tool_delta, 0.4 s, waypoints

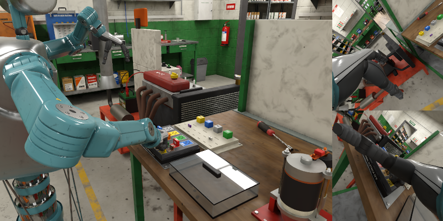R -24 458 757, 12 97 23, 41 -26 87, 23, tips 122 2 32, 20 42 64, 5 39 65. L -241 192 1179, 0 100 0, -87 0 -49, 96, tips 15 12 123, 21 -106 124, 4 -106 125. Base. Camera 480, -1 36 93, 100 2 0

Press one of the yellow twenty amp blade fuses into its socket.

R501502498503501501499t500498500i500500500m500499502 L501499500500500500500 B500500500
